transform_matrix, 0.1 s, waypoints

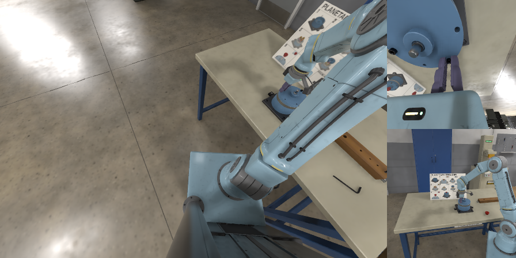R 461 -209 961, 1 0 -100, -45 89 0, 9. Camera 2 188 1428, 43 3 -90, 6 -100 0
matrix: -0.891 -0.454 0.007 0.461 -0.454 0.891 0.004 -0.209 -0.008 0.000 -1.000 0.961; gripper: 0.009

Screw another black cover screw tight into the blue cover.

matrix: -0.911 0.413 0.007 0.464 0.413 0.911 0.005 -0.210 -0.004 0.007 -1.000 0.961; gripper: 0.000
